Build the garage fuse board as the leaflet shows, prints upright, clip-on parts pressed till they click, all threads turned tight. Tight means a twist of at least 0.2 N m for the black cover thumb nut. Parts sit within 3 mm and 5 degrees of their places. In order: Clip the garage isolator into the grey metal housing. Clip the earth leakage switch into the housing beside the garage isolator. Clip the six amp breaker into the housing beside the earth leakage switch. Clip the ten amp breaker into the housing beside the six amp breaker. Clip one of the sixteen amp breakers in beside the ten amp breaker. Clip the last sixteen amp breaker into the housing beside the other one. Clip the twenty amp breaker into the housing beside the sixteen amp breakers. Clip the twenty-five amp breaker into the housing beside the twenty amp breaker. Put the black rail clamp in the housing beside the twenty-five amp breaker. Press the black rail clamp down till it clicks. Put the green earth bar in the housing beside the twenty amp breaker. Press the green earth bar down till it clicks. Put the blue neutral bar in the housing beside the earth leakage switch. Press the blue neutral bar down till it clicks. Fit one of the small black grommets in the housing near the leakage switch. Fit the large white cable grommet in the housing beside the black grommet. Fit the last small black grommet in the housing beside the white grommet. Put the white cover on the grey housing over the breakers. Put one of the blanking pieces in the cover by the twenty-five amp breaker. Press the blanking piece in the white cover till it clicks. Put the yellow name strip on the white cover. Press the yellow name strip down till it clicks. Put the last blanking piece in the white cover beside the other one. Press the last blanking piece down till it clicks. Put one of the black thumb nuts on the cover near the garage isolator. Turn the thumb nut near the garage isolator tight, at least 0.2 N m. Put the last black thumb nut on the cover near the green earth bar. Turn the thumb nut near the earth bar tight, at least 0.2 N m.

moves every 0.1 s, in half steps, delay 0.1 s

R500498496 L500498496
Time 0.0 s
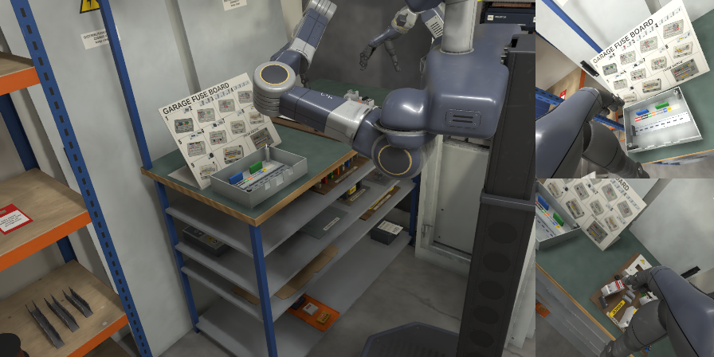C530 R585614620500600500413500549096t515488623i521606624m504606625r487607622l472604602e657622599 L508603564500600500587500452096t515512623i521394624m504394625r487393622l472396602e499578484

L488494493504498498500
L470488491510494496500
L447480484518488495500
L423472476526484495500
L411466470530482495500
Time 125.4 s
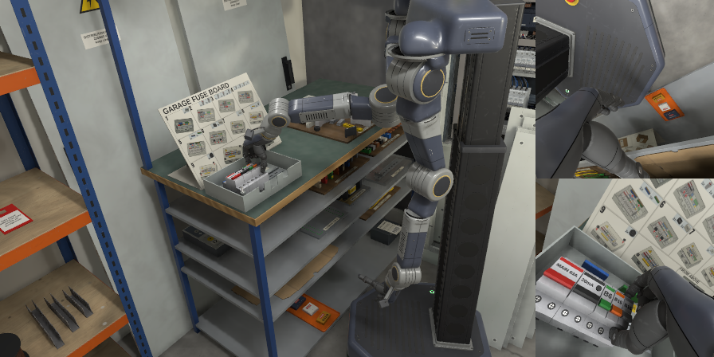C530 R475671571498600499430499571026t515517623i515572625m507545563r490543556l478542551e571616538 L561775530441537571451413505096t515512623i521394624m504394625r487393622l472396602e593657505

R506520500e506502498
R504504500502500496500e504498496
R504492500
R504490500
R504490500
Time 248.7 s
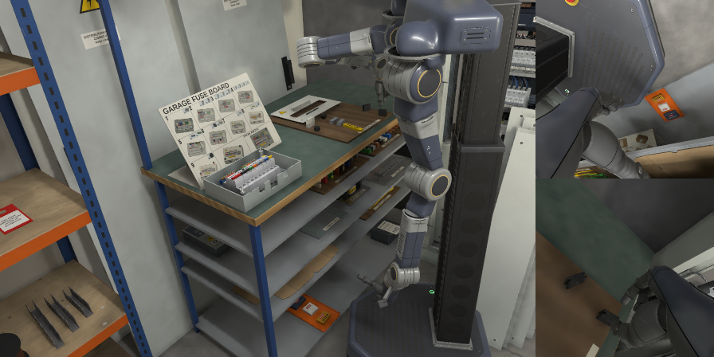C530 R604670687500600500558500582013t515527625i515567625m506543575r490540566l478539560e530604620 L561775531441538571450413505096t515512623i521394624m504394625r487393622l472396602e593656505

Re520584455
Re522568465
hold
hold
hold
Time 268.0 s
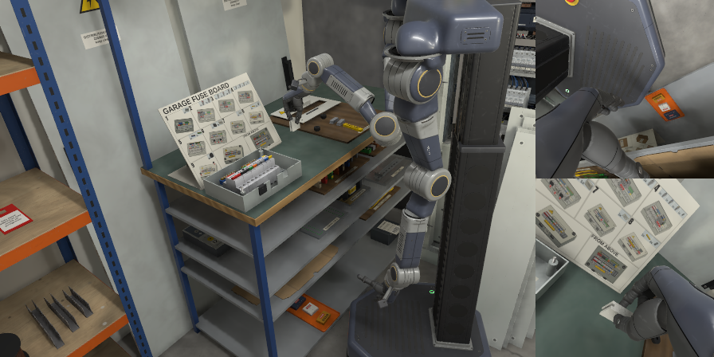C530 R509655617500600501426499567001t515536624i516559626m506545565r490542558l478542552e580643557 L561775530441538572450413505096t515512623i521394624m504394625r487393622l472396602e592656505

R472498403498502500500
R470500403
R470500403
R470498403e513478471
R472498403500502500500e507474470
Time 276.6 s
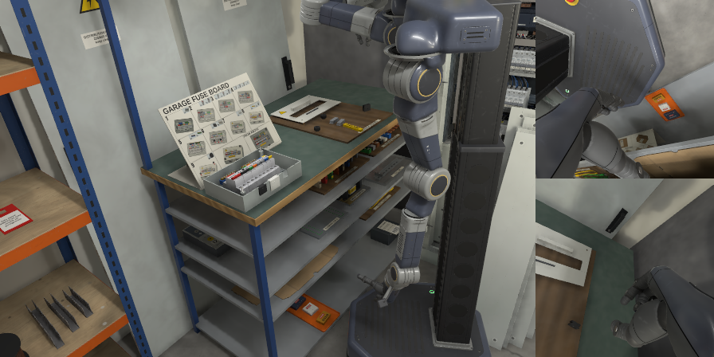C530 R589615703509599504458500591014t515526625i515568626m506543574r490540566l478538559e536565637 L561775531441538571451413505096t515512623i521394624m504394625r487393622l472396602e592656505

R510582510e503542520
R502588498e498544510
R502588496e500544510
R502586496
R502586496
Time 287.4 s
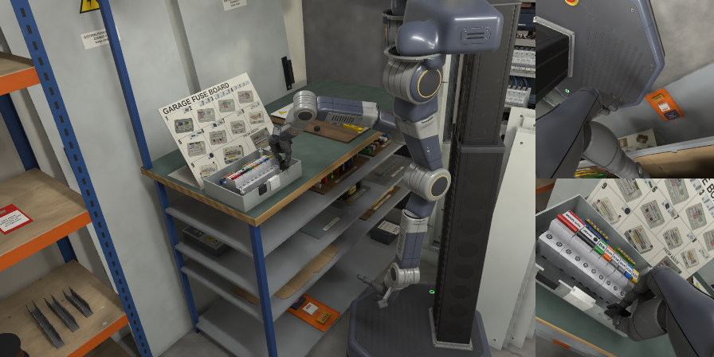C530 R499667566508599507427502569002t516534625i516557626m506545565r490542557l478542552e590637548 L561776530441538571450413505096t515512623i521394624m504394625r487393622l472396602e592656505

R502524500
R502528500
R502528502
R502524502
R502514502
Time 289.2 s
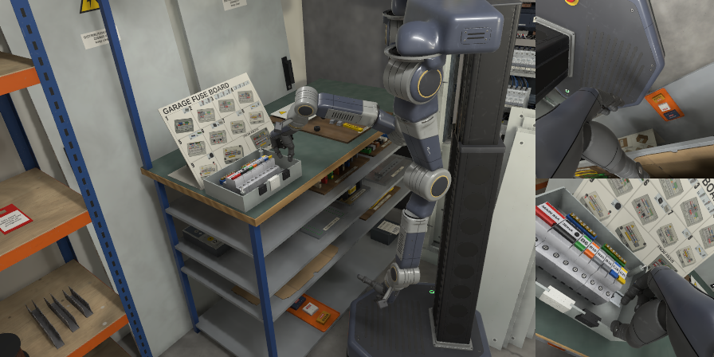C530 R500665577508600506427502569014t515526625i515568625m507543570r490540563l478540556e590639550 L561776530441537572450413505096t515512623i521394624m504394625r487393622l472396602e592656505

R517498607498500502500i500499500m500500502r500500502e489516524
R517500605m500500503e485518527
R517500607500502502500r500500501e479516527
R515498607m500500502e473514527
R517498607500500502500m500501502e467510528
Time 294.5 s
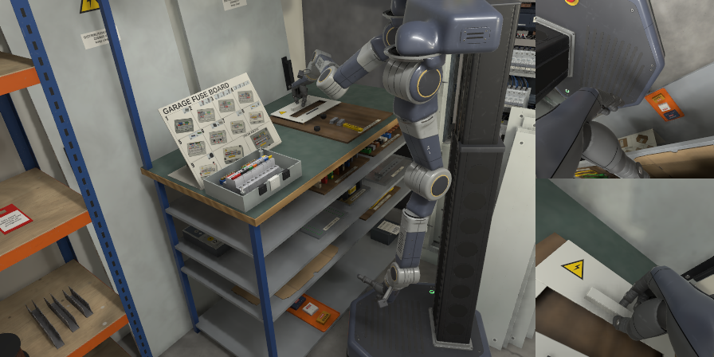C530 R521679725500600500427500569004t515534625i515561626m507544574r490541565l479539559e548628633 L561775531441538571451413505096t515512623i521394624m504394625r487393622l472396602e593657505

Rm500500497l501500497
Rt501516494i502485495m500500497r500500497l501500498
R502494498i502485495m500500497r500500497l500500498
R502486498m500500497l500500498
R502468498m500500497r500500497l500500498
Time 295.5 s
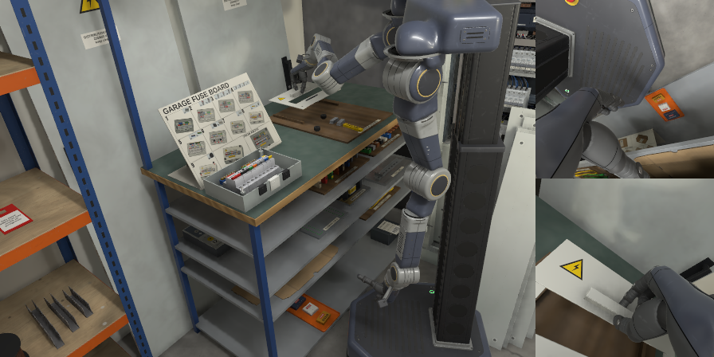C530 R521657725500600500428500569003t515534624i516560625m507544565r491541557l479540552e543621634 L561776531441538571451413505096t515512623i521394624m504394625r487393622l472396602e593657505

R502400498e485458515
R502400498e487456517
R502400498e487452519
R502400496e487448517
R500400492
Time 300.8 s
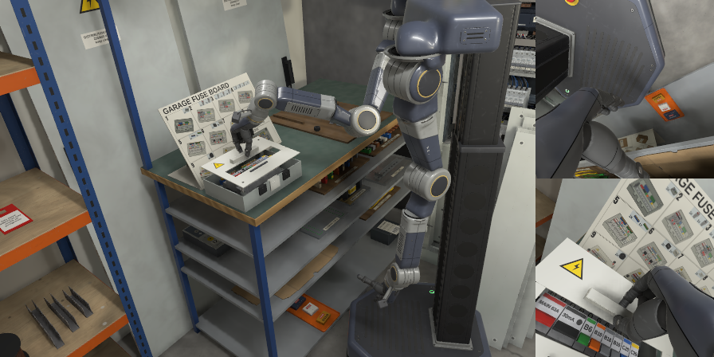C530 R467659577500600499427500568003t515534624i516560625m507544564r490542556l478541551e560636563 L561776530441538571450413505096t515512623i521394624m504394625r487393622l472396602e593656505

R498512504489506485500
R500520502492504490500
R502524502
R502526502
R504524502
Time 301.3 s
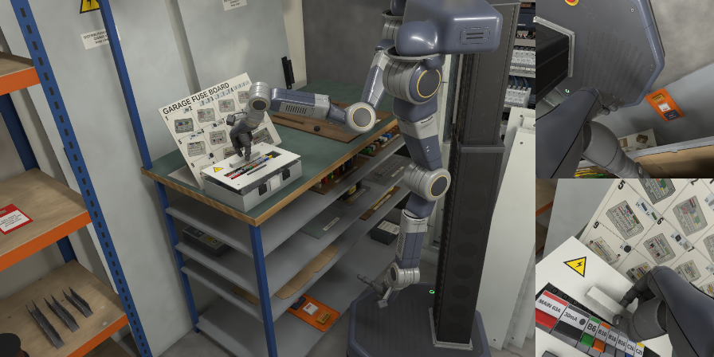C530 R467664577507600494429509570003t516535624i516560625m507545563r490543556l478542551e557634563 L561776530441538571450413505096t515512623i521394624m504394625r487393622l472396602e593656505

R506520500
Rt501514496
hold
hold
R504500500
R504484500
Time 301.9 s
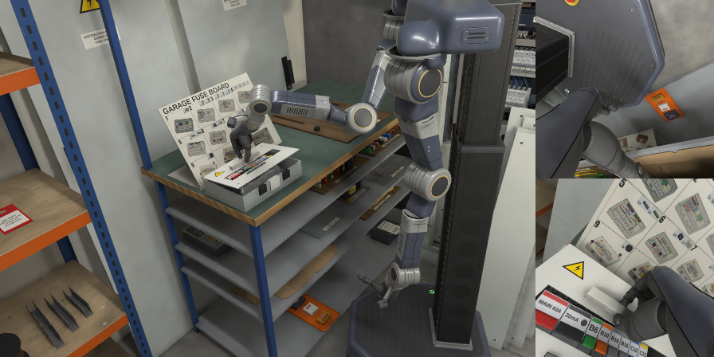C530 R466665577506600494429508570002t516536624i516561625m507545563r490543556l478542551e558635564 L561775530441537571451413505096t515512623i521394624m504394625r487393622l472396602e592656505

R504472500
R504464500
R504472500
Re496492492
hold
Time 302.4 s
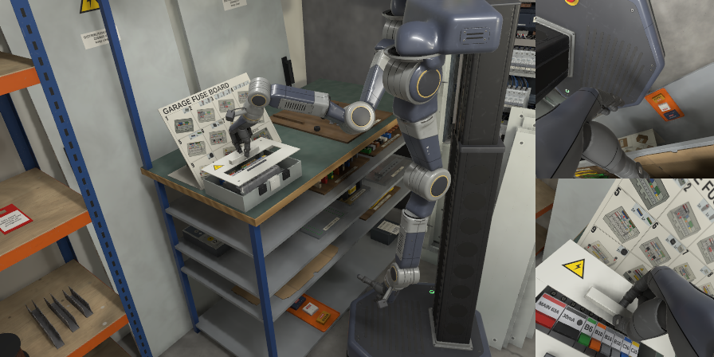C530 R467659577507600494429509570003t516535624i516560625m507545563r490543556l478542551e556633563 L561776530441538572451413505096t515512623i521394624m504394625r487393622l472396602e593656505

hold
hold
hold
R504502500500498502500
R504506500500494504500
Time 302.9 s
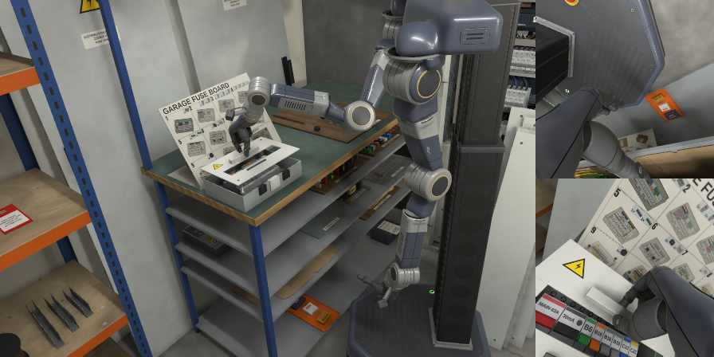C530 R467659577507600495429509570003t516535624i516560625m507545563r490543556l478542551e557633562 L561775530441538571450413505096t515512623i521394624m504394625r487393622l472396602e593657505

R504506500502492504500
R504504500502494504500
hold
R502500500
hold
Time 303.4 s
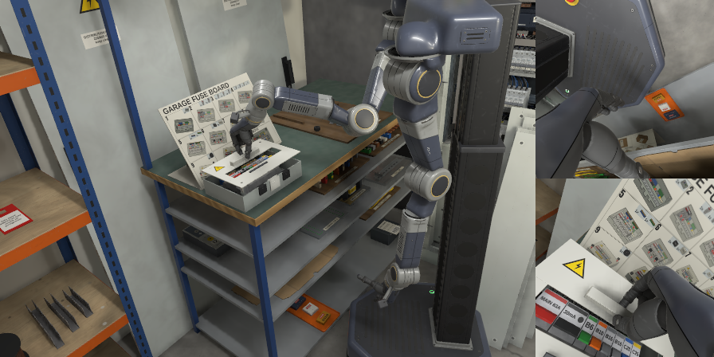C530 R467661577504600496426506567003t516535624i516560625m507545563r490543556l478542551e559635563 L561776530441538571450413505096t515512623i521394624m504394625r487393622l472396602e593657505

hold
R502504500500500502500t500516494
R502510500500500504500
R502514500
R502512502
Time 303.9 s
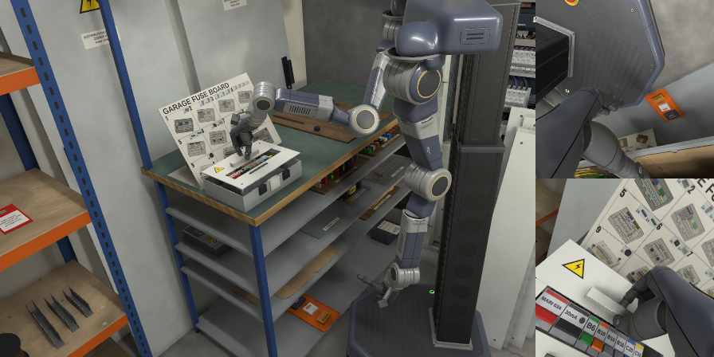C530 R467663577502600496426504567003t515535624i516560625m507545563r490543556l478542551e560637563 L561776530441538571450413505096t515512623i521394624m504394625r487393622l472396602e593657505

R502506502
hold
hold
R502500500500502498500
R504498500500504498500
R504500500500504500500
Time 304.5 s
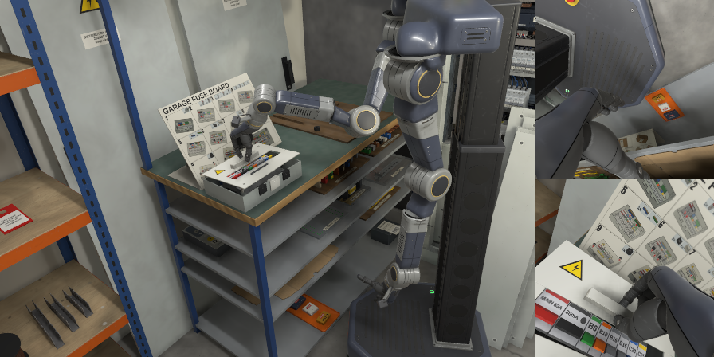C530 R467664577503600496426505567003t515535624i516560625m507545563r490543556l478542551e560637563 L561776530441538571450413505096t515512623i521394624m504394625r487393622l472396602e593657505

R504500500500504500500
R502500500500506500500
R502502500t502515495
R502502500500502500500
R502504500
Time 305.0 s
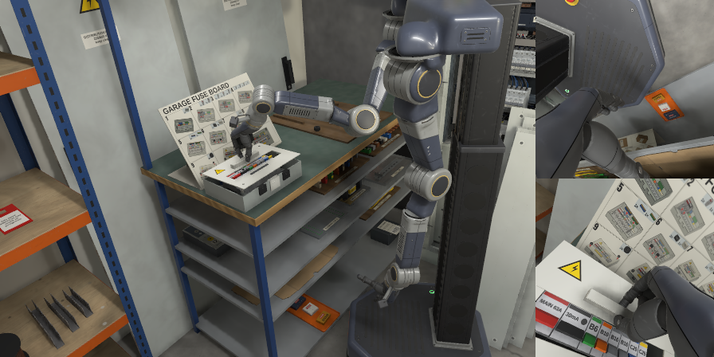C530 R467664576502600496429505570003t514535624i516560625m507545563r490543556l478542551e560636563 L561775530441538571451413505096t515512623i521394624m504394625r487393622l472396602e593657505

hold
hold
R502502500
R502498500
hold
R502496500
R502496500502500500500
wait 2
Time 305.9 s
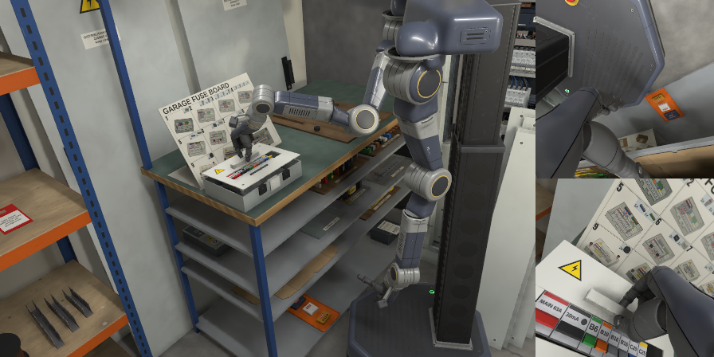C530 R467664576503600497429504571003t515535624i516560625m507545563r490543556l478542551e559636563 L561776530441538571450413505096t515512623i521394624m504394625r487393622l472396602e593657505

R504496502500502500500
R502496502502504500500
R502498500
R502502500
hold
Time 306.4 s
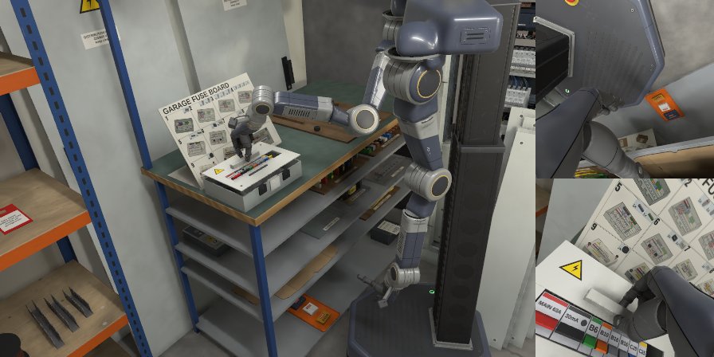C530 R467664576503600498431503572003t515535624i516560625m507545563r490543556l478542551e559636563 L561776530441538571450413505096t515512623i521394624m504394625r487393622l472396602e593657505

hold
hold
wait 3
R502500502
hold
hold
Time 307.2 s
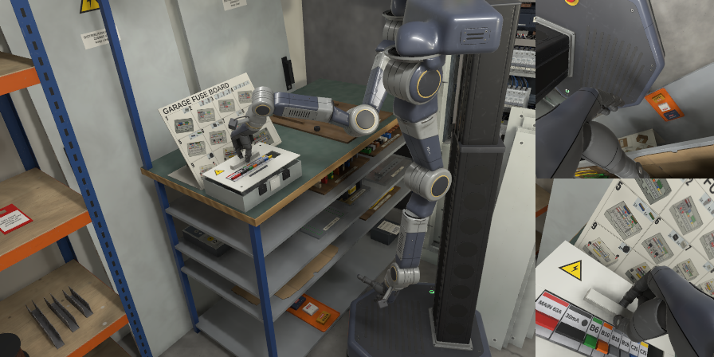C530 R467665577503600498431503572003t515535624i516560625m507545563r490543556l478542551e559636563 L561776530441538571450413505096t515512623i521394624m504394625r487393622l472396602e593657505

hold
R502500500
R502502500
R502504500
R504506500
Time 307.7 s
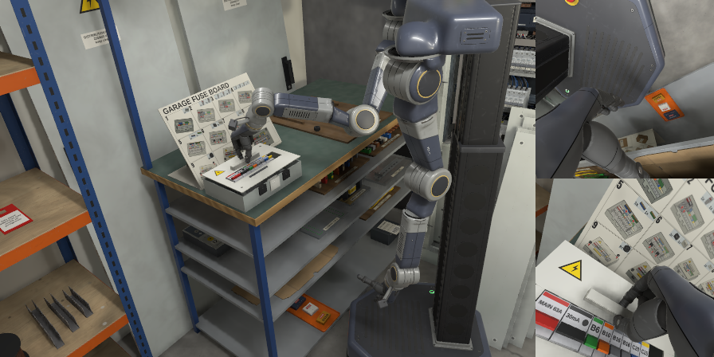C530 R467666576503600498431503572003t515535624i516560625m507545563r490543556l478542551e559636563 L561776530441538571450413505096t515512623i521394624m504394625r487393622l472396602e593657505

R504508500
R502506500
R502504500t503515495
hold
hold
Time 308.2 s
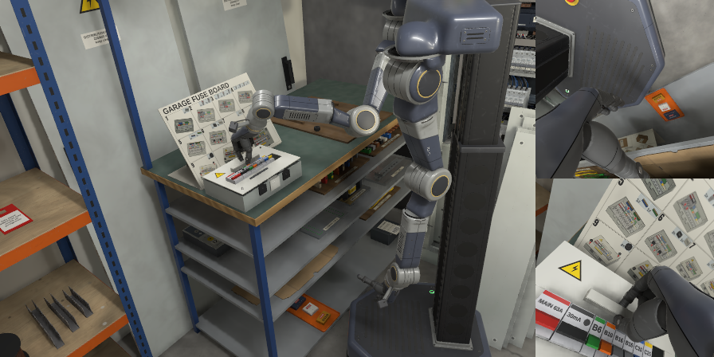C530 R467667577503600498431503572003t515535624i516560625m507545563r490543556l478542551e560637564 L561775530441538571450413505096t515512623i521394624m504394625r487393622l472396602e593657505

Rt502511497i502488496
R502498500t501504499i501496499
Rt500499500i500501500
R502496500t500498500i500502500
R504488500t500496500i499503500
R504478500
R502476500i500501500
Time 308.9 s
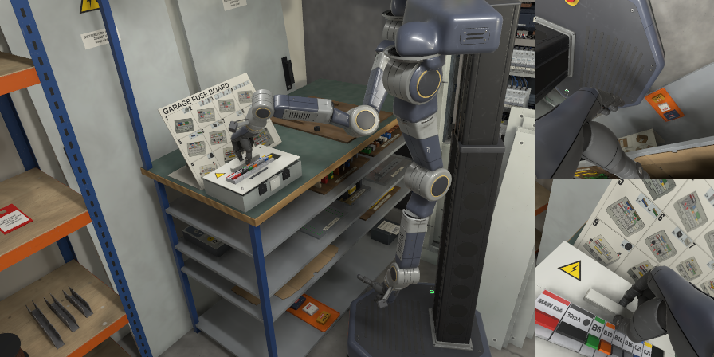C530 R467666576503600498431504572007t515533624i515564626m507545563r490543556l478542551e560636563 L561776530441538571450413505096t515512623i521394624m504394625r487393622l472396602e593657505

R502482500t500498500m500499504r500500503l501498502
R502488502r500499504l500499503
Ri499500500r500498507l501498505
Rt500499500m499499506l500499504
Rr500501503
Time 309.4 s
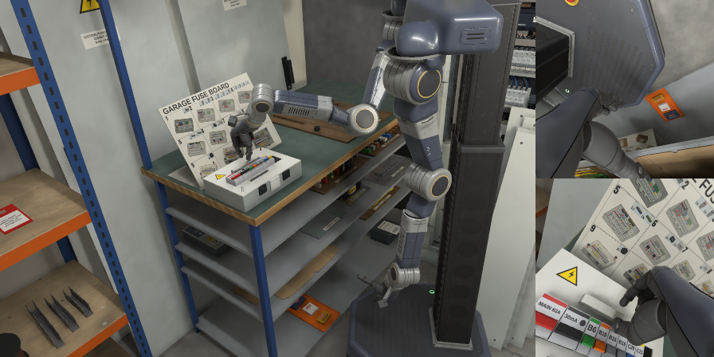C530 R467663577503600498431503572009t515530624i515564626m507544567r490541562l478540555e559635563 L561776530441538571450413505096t515512623i521394624m504394625r487393622l472396602e593657505

Rt500496500i500504500m499501504r500500502l500500502
R508492506500502500500t500487500i500512500m500500502r500500502
R515484515500506500500t500483500i500516499m500500502r500499502l501500502
R532484534500512500500i500512500m500500502
R552490552500520502500i500506500m500500502
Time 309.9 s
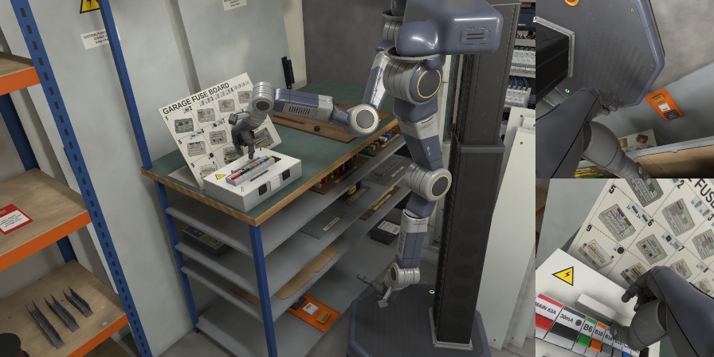C530 R468661578503600498432503573026t515519624i515576626m506543572r490541565l478539558e559636563 L561776530441538571450413505096t515512623i521394624m504394625r487393622l472396602e593657505

R565496569500526502500e534526510
R572498577498530502500e535528512
R574498580500530502500e533528518
R574500580500530502500
R574500578500532502500
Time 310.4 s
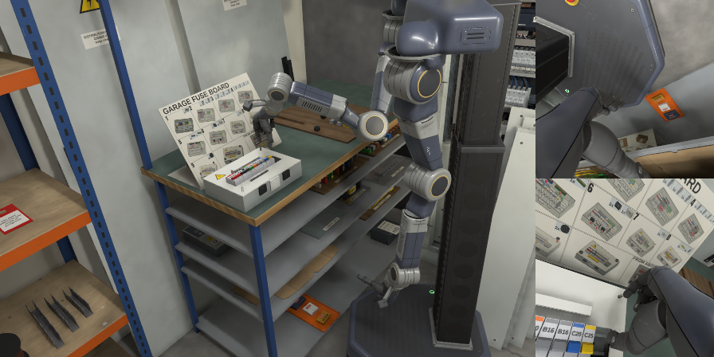C530 R487659599499600497454502589036t515512624i515581626m506543574r490540566l479539559e570645568 L561775530441538572451413505096t515512623i521394624m504394625r487393622l472396602e592656505

R574500578500532502500
R572498577500530502500
R572500577500530500500
R574500578502530500500
R574500578502530502500e521514521
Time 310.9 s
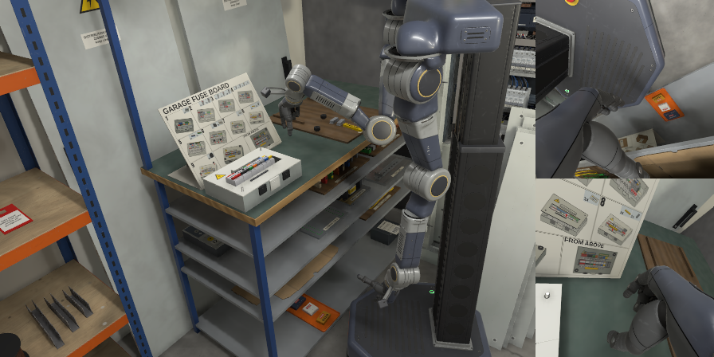C530 R505660618496600497480502598036t515512624i515581626m506543574r490540566l479539559e576650573 L561776530441538571451413505096t515512623i521394624m504394625r487393622l472396602e592656505

R574500578500532502500
R575498576500532502500
R572498577502530502500
R572500577502530502500
R575500576502530502500
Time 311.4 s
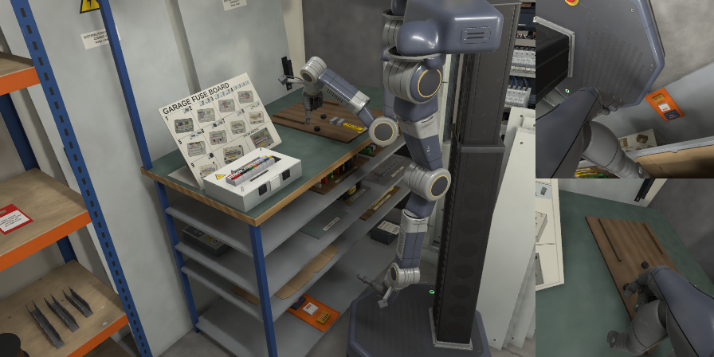C530 R526660639493600499509502600036t515512624i515581626m506543574r490540566l479539559e581654580 L561776530441538571450413505096t515512623i521394624m504394625r487393622l472396602e592656505

R575500576502530502500
R573498575502530500500
R573498575502530500500e474496509
R573502575504530502500e469494511
R569508573504530502500e473496515
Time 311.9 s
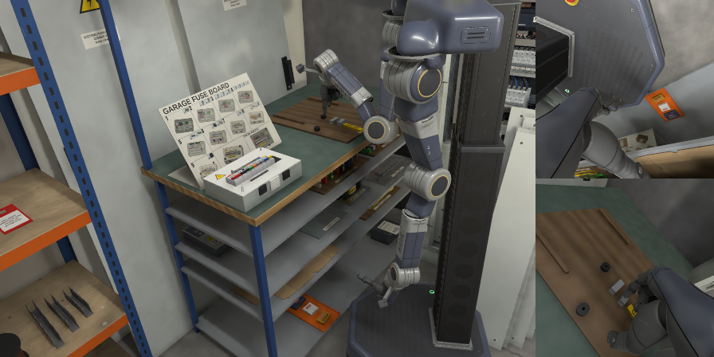C530 R546660661492600502538501593036t515512624i515582626m506543574r490540566l479539559e579654584 L561775530441538571451413505096t515512623i521394624m504394625r487393622l472396602e592656505

R557532559502524500500
R542554542502518500500
R525554523502510500500
R510542506
R502524500
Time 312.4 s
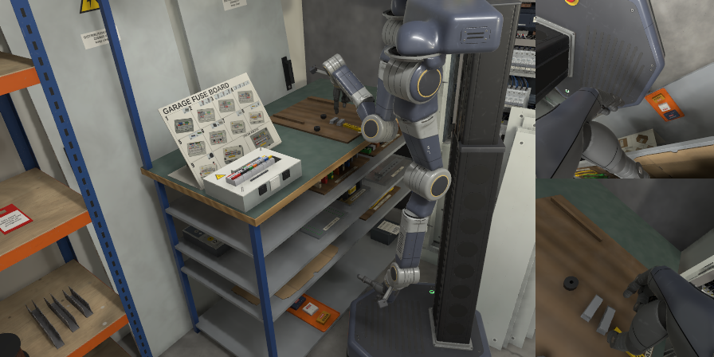C530 R559670675491599505555500583036t515512624i515582626m506543574r490540566l479539559e580655588 L561775531441538571450413505096t515512623i521394624m504394625r487393622l472396602e593657505

hold
hold
hold
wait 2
R500500496
hold
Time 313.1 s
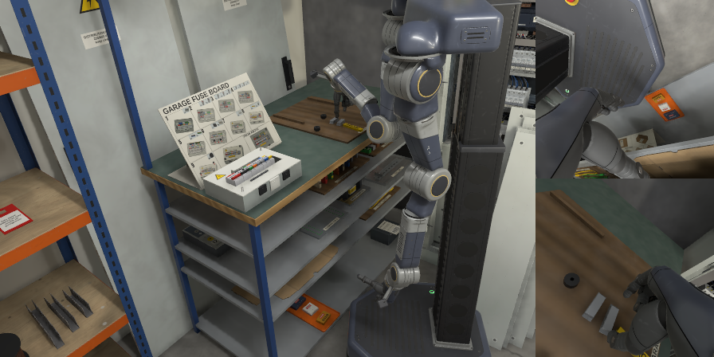C530 R559673676492599506555500583036t515512624i515582626m506543574r490540566l479539559e584656588 L561775531441538571451413505096t515512623i521394624m504394625r487393622l472396602e593656505

hold
hold
R502518498
R502536496
R502540498500502502500
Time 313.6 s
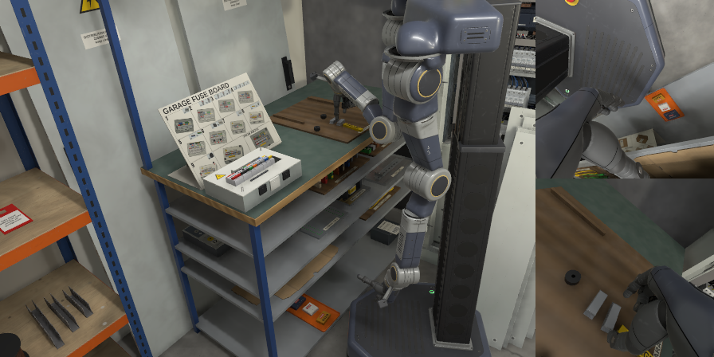C530 R559676675492600506555500583036t515512624i515582626m506543574r490540566l479539559e586657589 L561776530441538571450413505096t515512623i521394624m504394625r487393622l472396602e593656505

R502536498
R502520498
R502506498
hold
hold
